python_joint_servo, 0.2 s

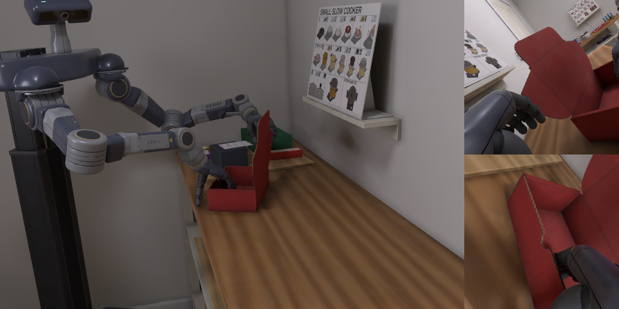R joints 34 76 -99 91 65 -49 17, 511 -46 878, -3 -5 -100, 70 71 -6, 95, tips 15 -7 124, 21 102 126, 4 104 123, -13 101 122, -28 101 104. L joints 51 55 -52 63 105 -67 -70, 615 233 980, 31 -47 -83, -46 69 -56, 63, tips 15 -8 124, 21 -85 125, 4 -86 126, -13 -86 122, -28 -88 109. Torso joints 581. Base. Camera 933 -1383 1421, -25 93 -28, 97 24 -6
right.servo_j([0.601, 1.322, -1.723, 1.581, 1.141, -0.860, 0.299])
right.gripper.move(0.095)
right.move_thumb(0.015, -0.007, 0.124)
right.move_index(0.021, 0.102, 0.126)
right.move_middle(0.004, 0.104, 0.123)
right.move_ring(-0.013, 0.101, 0.122)
right.move_little(-0.028, 0.101, 0.104)
left.servo_j([0.882, 0.955, -0.912, 1.099, 1.838, -1.169, -1.214])
left.gripper.move(0.063)
left.move_thumb(0.015, -0.008, 0.124)
left.move_index(0.021, -0.085, 0.125)
left.move_middle(0.004, -0.086, 0.126)
left.move_ring(-0.013, -0.086, 0.122)
left.move_little(-0.028, -0.088, 0.109)
torso.move(0.581)
base.move(0.000, 0.000, 0.000)

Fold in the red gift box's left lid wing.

right.servo_j([0.570, 1.321, -1.736, 1.535, 1.182, -0.896, 0.276])
right.gripper.move(0.092)
right.move_index(0.021, 0.101, 0.126)
right.move_middle(0.004, 0.098, 0.127)
right.move_little(-0.028, 0.101, 0.105)
left.servo_j([0.777, 0.990, -0.859, 0.931, 1.886, -1.172, -1.317])
left.gripper.move(0.062)
left.move_index(0.021, -0.086, 0.125)
left.move_middle(0.004, -0.085, 0.126)
torso.move(0.580)
